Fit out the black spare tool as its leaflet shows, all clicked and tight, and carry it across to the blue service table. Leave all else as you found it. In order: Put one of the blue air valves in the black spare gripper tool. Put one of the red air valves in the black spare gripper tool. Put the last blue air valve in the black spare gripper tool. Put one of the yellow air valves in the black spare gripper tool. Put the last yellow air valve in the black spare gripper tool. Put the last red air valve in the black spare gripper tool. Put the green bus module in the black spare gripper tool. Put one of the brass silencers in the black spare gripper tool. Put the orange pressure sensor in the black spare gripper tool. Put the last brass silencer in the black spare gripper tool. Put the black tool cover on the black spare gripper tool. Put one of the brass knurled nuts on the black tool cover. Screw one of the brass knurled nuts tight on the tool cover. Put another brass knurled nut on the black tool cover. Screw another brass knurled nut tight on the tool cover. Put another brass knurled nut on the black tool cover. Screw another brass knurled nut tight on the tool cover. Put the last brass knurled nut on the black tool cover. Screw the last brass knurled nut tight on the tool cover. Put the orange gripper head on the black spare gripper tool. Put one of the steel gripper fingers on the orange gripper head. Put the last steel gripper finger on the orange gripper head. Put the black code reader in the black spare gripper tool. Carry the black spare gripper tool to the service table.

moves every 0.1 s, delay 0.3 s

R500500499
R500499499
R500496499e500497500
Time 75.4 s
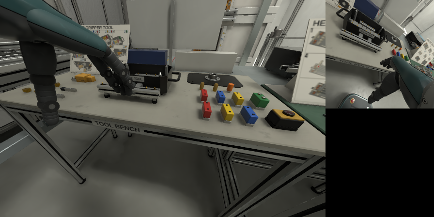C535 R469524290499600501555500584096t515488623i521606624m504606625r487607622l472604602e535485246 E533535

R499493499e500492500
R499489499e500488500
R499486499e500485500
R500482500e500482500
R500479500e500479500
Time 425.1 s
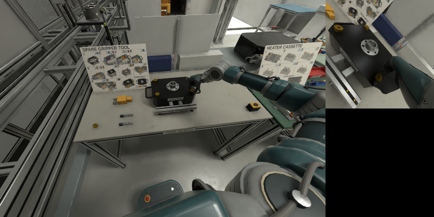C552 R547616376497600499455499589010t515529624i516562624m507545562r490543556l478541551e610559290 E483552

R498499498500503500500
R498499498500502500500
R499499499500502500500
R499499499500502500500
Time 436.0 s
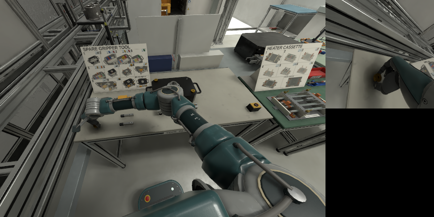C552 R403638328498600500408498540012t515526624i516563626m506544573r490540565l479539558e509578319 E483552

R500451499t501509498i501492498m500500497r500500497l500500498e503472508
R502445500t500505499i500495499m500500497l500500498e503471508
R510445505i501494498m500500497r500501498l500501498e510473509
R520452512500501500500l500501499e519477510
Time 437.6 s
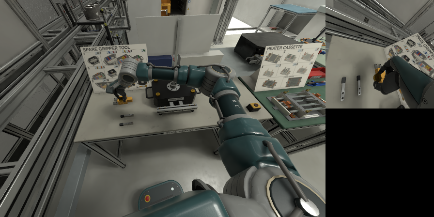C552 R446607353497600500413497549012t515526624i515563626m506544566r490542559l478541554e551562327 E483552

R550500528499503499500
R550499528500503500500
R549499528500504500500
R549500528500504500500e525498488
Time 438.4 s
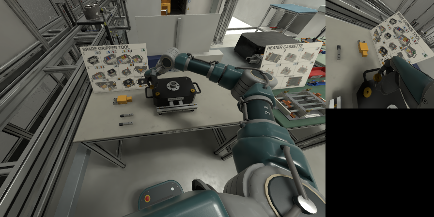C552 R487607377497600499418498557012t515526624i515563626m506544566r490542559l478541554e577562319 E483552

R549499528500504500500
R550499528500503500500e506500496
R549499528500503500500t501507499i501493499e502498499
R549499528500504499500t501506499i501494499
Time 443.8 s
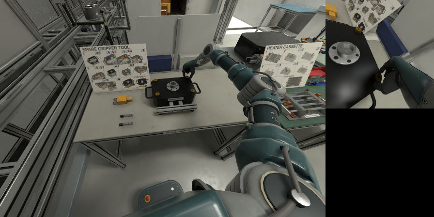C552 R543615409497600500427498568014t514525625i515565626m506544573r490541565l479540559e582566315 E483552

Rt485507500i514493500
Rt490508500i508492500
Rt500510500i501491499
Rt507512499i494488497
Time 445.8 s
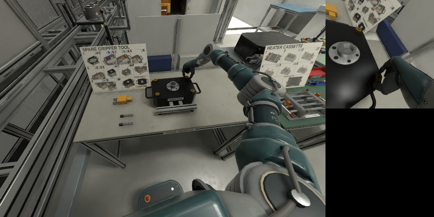C552 R543615409497600500427498568016t515524624i515566626m506544573r490541565l479540559e582566315 E483552

Rt487508500i511492500
Rt496509500i504491500
Rt505511499i497489498
Rt510513499i493487497
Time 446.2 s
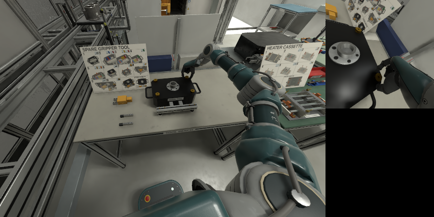C552 R543615410497600499427498568013t501526625i529564626m506544573r490541565l479540559e582566315 E483552

Rt511507500i494491497
Ri494492497
Rt510506499i494492496
Rt510507498i493491496
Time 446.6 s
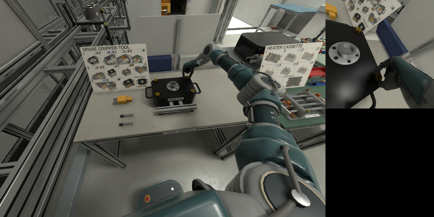C552 R543615410497600499427498568001t502534624i529557626m506544573r490541565l479540559e582566315 E483552

Rt511507497i493491496
Rt512509497i494491496
Rt512510497i495490496
Ri495489496
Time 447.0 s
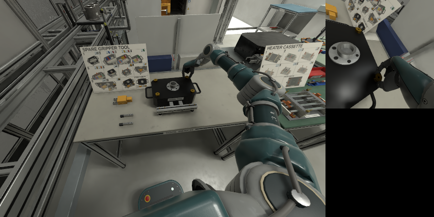C552 R543615410497600499426498568006t505531625i525560626m506544573r490541565l479540559e582566315 E483552

Rt509512496
Rt503499500i496501500
Rt502497500i499504500
Rt501495500i500505500
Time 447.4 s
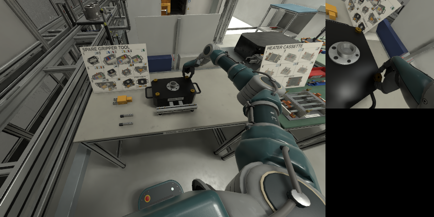C552 R543615409497600499426498568011t513527625i517562626m506544573r490541565l479540559e582566315 E483552

Rt498497500i503504500
Rt491500500i509501500
Rt485504500i513496500
Rt485507500i513493500
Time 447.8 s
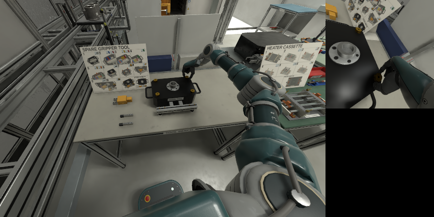C552 R543615409497600500427498568017t515523625i515567626m506544573r490541565l479540559e582566315 E483552

Rt492508499i507492499
Rt502510499i500490498
Rt509512499i494488497
Rt510512499i493488497
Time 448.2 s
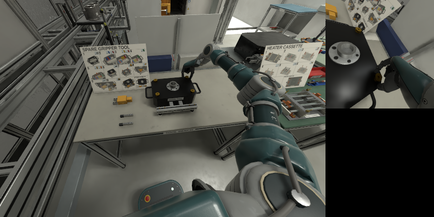C552 R543615410497600499427498568011t499527625i531563626m506544573r490541565l479540559e582566315 E483552

Rt510506500i494491498
Rt510506499i494492497
Rt511506498i494492496
Rt511507498i494491496
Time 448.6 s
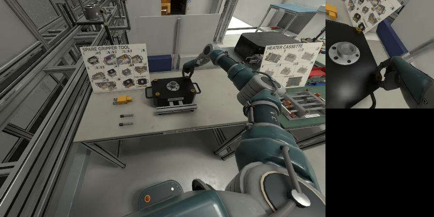C552 R543615410497600499427498568001t502534624i529557626m506544573r490541565l479540559e582566315 E483552

Rt511508498i493491496
Rt511509497
Rt511511497i494490496
Rt510512496i496489496
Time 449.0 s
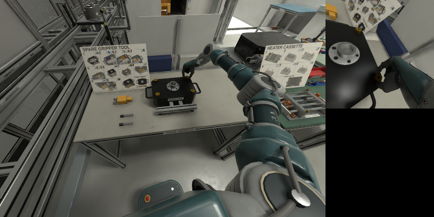C552 R543615410497600499427498568007t506530624i525560626m506544573r490541565l479540559e582566315 E483552

hold
Rt502498500i498503500
Rt500495500i499505500
Rt499495500i501505500
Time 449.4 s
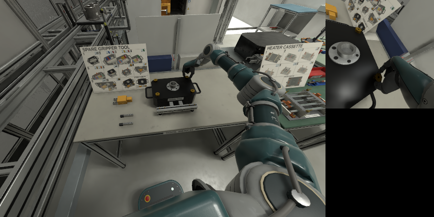C552 R543615410497600500427498568011t514527624i516563626m506544573r490541565l479540559e582566315 E483552

Rt494498500i506502500
Rt488502500i512498500
Rt485507500i514494500
Rt489508500i510492500
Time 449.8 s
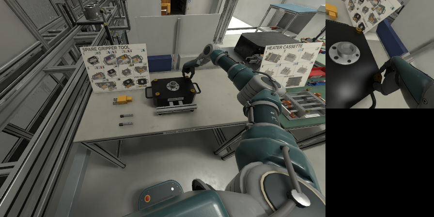C552 R543615409497600499427498568018t514523624i516567626m506544573r490541565l479540559e582566315 E483552

Rt498509499i503491499
Rt506511499i495489498
Rt510512499i493488497
Rt510507500i494491497
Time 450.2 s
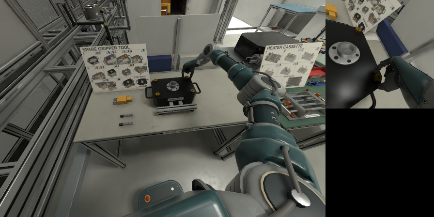C552 R543615410497600499427498568008t498529625i531561626m506544573r490541565l479540559e582566315 E483552

hold
Rt510506499i494492496
Rt511507498i494491496
Rt511507498i493491496
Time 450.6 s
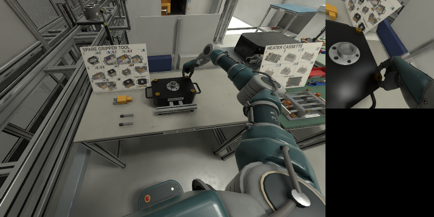C552 R543615410497600500427498568002t502533625i528557626m506544573r490541565l479540559e582566315 E483552

Rt512509497i493491496
Rt512510497i494490496
Ri495489496
R499499498t508512496
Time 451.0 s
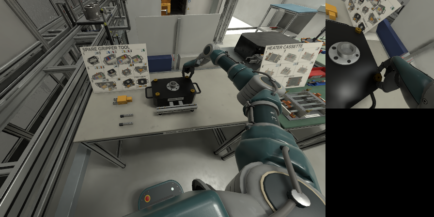C552 R543615410497600499427498568008t507530625i524561626m506544573r490541565l479540559e582566315 E483552

Rt503498500i497501500
Rt501496499i499505500
Rt501495500i500505500
Rt497497500i504503500
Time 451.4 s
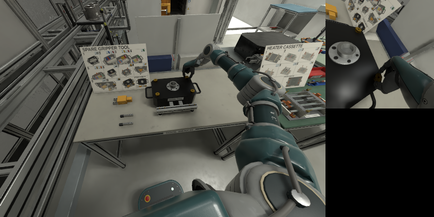C552 R543615410497600500427498568011t514527625i516563626m506544573r490541565l479540559e582566315 E483552

Rt490500500i510500500
Rt485505500i514495500
Rt486508500i512493500
Rt494509500i505492500
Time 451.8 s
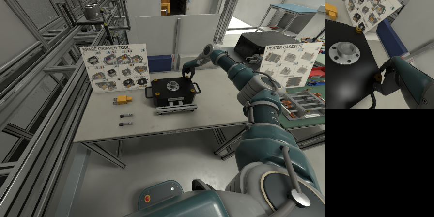C552 R543615410497600499427498568018t513522624i518567626m506544573r490541565l479540559e582566315 E483552

Rt503511499i498490498
Rt509513499i493487497
Rt511508500
Rt510506500i494491497
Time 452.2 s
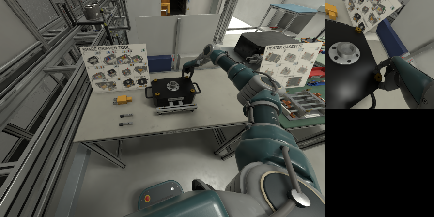C552 R543615410497600499427498568006t499531624i531559626m506544573r490541565l479540559e582566315 E483552

Rt510506499
Rt511507498i494491496
Rt511507498i493491496
Rt512508497i493491495
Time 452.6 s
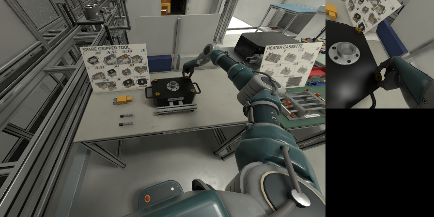C552 R543615410497600500427498568003t503533625i528558626m506544573r490541565l479540559e582566315 E483552

Rt511510497i493490496
Rt511511497i495489496
Ri496489496
Rt504499500i497501500
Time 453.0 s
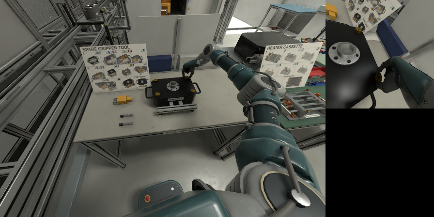C552 R543615410497600499426498568009t508529624i522561626m506544573r490541565l479540559e582566315 E483552

Rt502497499i499503500
Rt501495499i500505500
Rt499496500i502504500
Rt492499500i507502500
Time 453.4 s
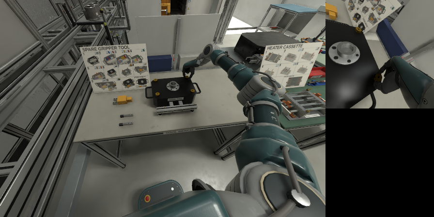C552 R543615409497600499427498568013t514526625i515564626m506544573r490541565l479540559e582566315 E483552

Rt486503500i512497500
Rt485507500i514493500
Rt491508500i509492500
Rt500510500i501491499
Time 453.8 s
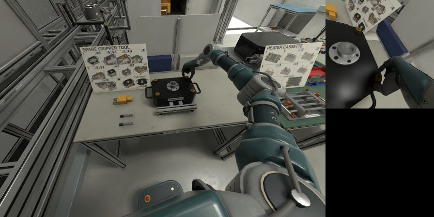C552 R543615410497600499427498568018t510523624i520568626m506544573r490541565l479540559e582566315 E483552

Rt507512499i494488497
Rt510512498i493487496
Rt510507500i494491497
Rt510506500
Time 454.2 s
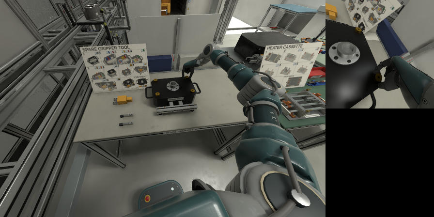C552 R543615410497600499427498568003t500533624i530558626m506544573r490541565l479540559e582566315 E483552

Rt511506499i494492496
Rt511507498i493491496
Rt511508497i493491496
Rt512509497i494490496
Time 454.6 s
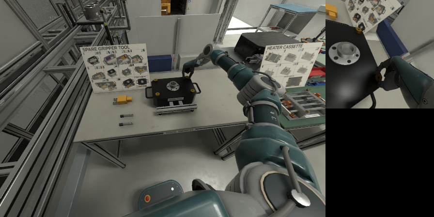C552 R543615410497600500427498568004t503532625i528558626m506544573r490541565l479540559e582566315 E483552

Rt511511497i495489496
Rt510512497i496489496
hold
Rt502498500i497502500
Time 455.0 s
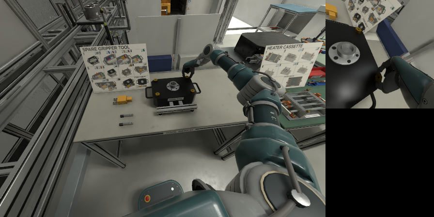C552 R543615410497600500427498568010t510528624i521562626m506544573r490541565l479540559e582566315 E483552

Rt501495499i499505500
R499499498t500495499i500505500
Rt495497500i505503500
Rt489501500i511499500
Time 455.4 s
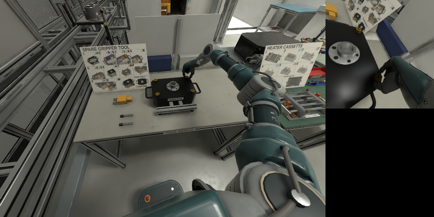C552 R543615409497600499427498568013t514526625i515564626m506544573r490541565l479540559e582566315 E483552

Rt485506500i514494500
Rt488508500i512493500
Rt496509500i504492499
Rt504511500i496489498
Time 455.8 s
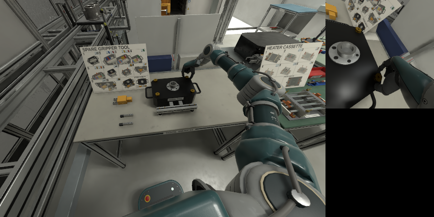C552 R543615410497600499427498568017t507523624i524567626m506544573r490541565l479540559e582566315 E483552

Rt509513499i492487497
Rt511507499
Ri495491497
Rt511506499i495491496
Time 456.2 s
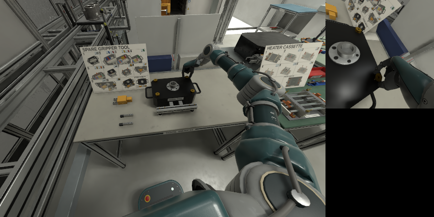C552 R543615410497600499427498568002t501534624i530557626m506544573r490541565l479540559e582566315 E483552

Rt511507499i494491496
Rt511507498i493491496
Rt512508497i493491496
Rt512510497i494490496
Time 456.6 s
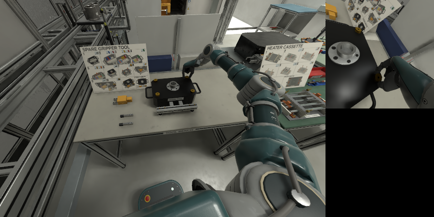C552 R543615410497600500427498568004t504532624i527559626m506544573r490541565l479540559e582566315 E483552

Rt511511497i495489496
hold
Rt503499500i496501500
Rt501496500i498504500
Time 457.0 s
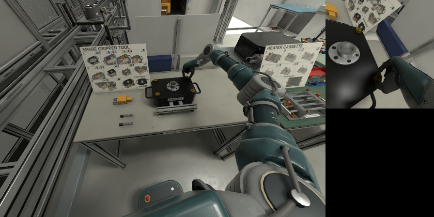C552 R543615410497600500427498568010t511528624i520562626m506544573r490541565l479540559e582566315 E483552

Rt501495500i499505500
Rt498496500i503503500
Rt492500500i509501500
Rt486504500i514496500
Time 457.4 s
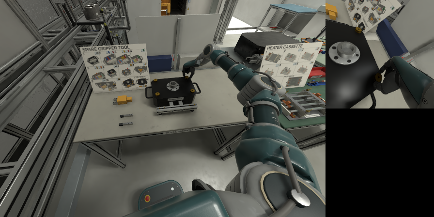C552 R543615409497600499426498568015t514525625i515565626m506544573r490541565l479540559e582566315 E483552

Rt485508500i513493500
Rt492508499i507492499
Rt502510499i499490498
Rt509512499i494488497
